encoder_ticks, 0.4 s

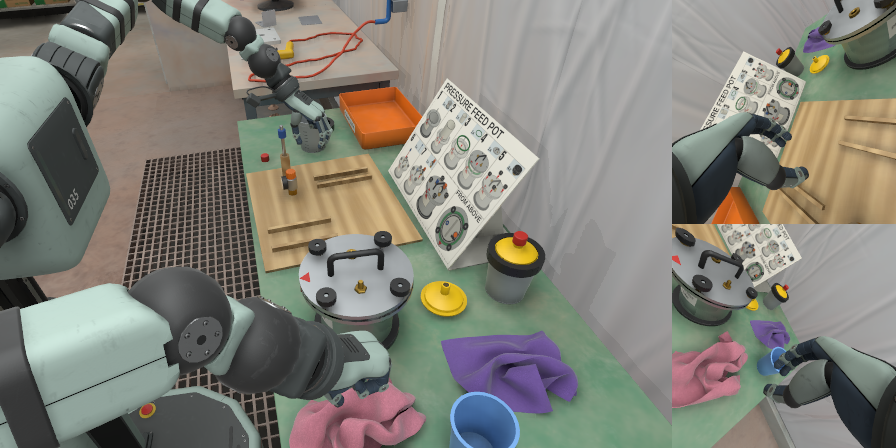R joints 151 70 26 118 42 -3 -71, 469 -312 259, 0 0 -100, 91 42 0, 22, tips 13 22 105, 20 56 105, 5 56 105, -8 34 56. L joints 149 62 8 110 21 -6 -75, 485 352 210, 0 0 -100, -91 41 0, 41, tips 13 -13 104, 20 -65 106, 5 -66 105, -8 -34 56. Torso joints 811. Camera 427 -577 719, 9 77 -63, 99 -14 -3
3766,2842,2349,3387,2527,2014,1240,22,13,22,105,20,56,105,5,56,105,-8,34,56,3744,2757,2141,3296,2290,1982,1200,41,13,-13,104,20,-65,106,5,-66,105,-8,-34,56,811

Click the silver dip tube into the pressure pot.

3765,2841,2350,3386,2526,2015,1240,22,13,21,105,20,56,105,5,56,105,-9,34,56,3959,2843,1921,3190,2327,1834,1031,41,12,-13,104,20,-65,106,5,-66,106,-8,-34,56,811
